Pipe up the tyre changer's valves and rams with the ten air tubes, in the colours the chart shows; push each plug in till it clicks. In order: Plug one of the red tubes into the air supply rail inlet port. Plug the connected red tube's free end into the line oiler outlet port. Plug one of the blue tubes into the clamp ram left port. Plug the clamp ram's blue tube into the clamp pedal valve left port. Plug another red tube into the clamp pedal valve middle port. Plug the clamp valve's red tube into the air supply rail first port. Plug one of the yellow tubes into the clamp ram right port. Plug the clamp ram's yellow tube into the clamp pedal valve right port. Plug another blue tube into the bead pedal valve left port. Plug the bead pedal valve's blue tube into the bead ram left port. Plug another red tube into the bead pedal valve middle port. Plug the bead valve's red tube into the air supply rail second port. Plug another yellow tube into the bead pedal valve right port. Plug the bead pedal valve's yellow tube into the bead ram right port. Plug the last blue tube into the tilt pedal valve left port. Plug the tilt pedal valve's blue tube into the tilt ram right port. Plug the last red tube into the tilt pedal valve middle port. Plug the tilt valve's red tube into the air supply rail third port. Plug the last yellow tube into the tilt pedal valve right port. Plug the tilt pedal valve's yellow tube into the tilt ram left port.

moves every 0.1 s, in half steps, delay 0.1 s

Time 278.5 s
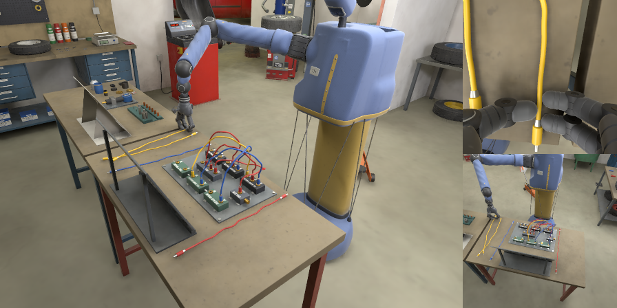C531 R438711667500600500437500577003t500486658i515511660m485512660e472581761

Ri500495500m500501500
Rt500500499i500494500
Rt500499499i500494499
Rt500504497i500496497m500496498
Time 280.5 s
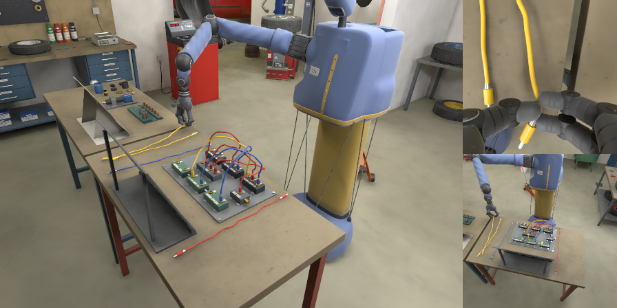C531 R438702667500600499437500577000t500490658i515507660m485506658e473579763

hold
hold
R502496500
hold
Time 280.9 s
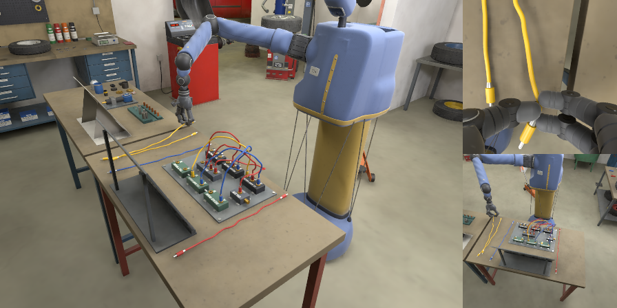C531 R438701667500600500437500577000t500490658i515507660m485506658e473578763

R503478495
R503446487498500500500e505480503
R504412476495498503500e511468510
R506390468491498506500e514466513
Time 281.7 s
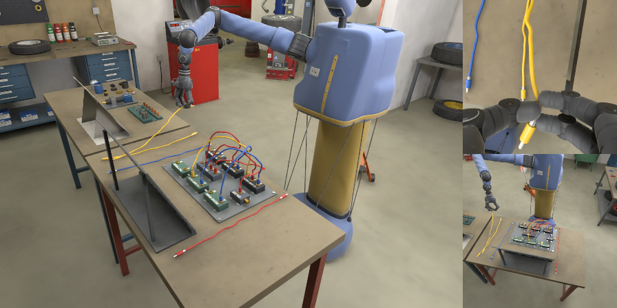C531 R438669656493599489434503575000t500490658i515507660m485506658e477567766

R505382437482494511500e511468503
R506382435483494513500e511468501
R510386432481494513500e508474500
R515392426479494514500e506480499
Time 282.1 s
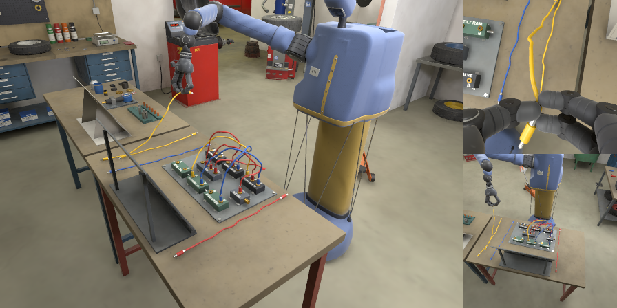C531 R438644641485596476431507572000t500490658i515507660m485506658e479560766

R522408416477494516500e503484495
R533430403476492518500e499490488
R548462393474492521500e494500483
R562500392474490521500e486516479
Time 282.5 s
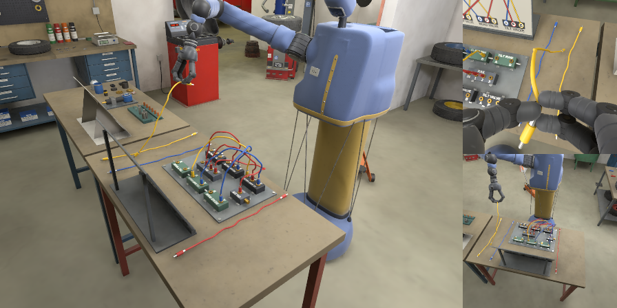C531 R443626622476588460427510567000t500490658i515507660m485506658e480554763

R569536396476490520500e479528472
R569562406480492517500e473540466
R571574412482492517500e471542458
R571578414482492517500e470542448
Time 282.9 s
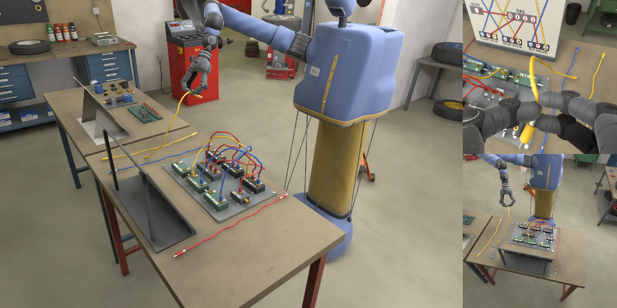C531 R457635600467577446421509561000t500490658i515507660m485506658e476556754

R572580416482494517500e468546440
R572582418482494517500e468556428
R572580418484492516500e468562423
R572582416484492516500e469572417
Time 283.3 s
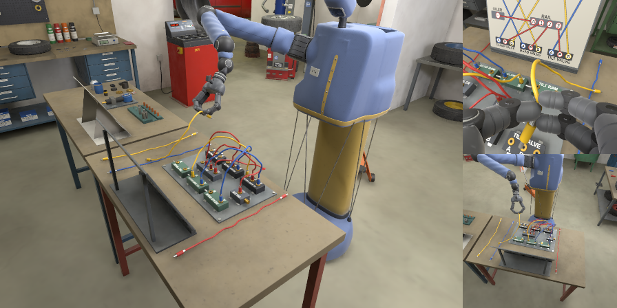C531 R471651581461566436418506556000t500490658i515507660m485506658e469564738

R568584419482494517500e472582412
R567590421482496519500
R558588434484496516500
R542584452487496514500
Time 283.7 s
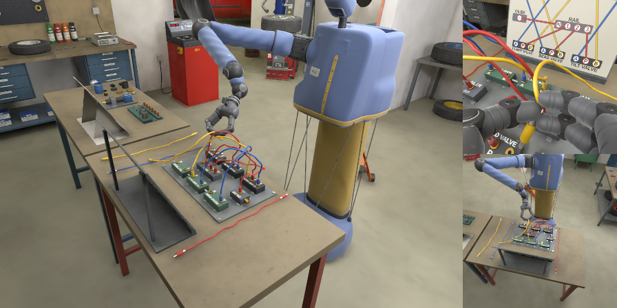C531 R485669564456553427415501553000t500490658i515507660m485506658e464578717

R525576475488498509500e491596488
R513564493489498507500e494572501
R504542501e496546509
hold
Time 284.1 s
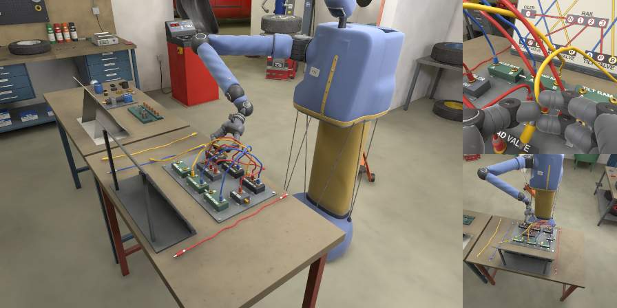C531 R489683559454545424415500552000t500490658i515507660m485506658e462596710

R502504500
hold
hold
hold
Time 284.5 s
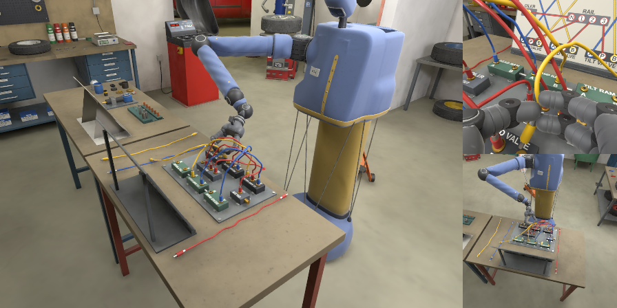C531 R489685559454544423414500552000t500490658i515507660m485506658e462599711

R502498501
R502500501
hold
hold
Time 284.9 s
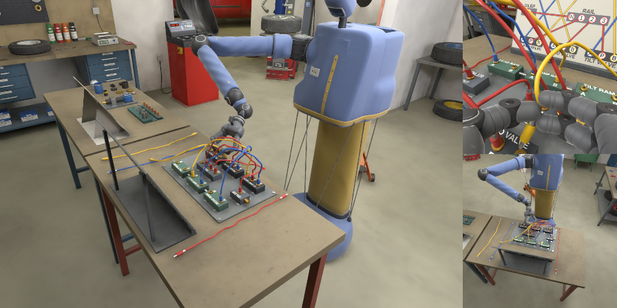C531 R489685559454544423414500551000t500490658i515507660m485506658e462599711

hold
R506502507
R509508510
R506510507
R502508500
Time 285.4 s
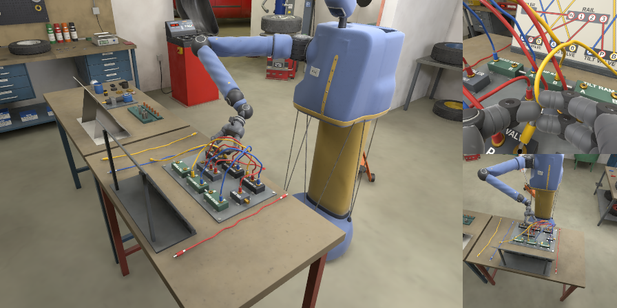C531 R490686560454544423414500551000t500490658i515507660m485506658e462600712

hold
hold
hold
hold
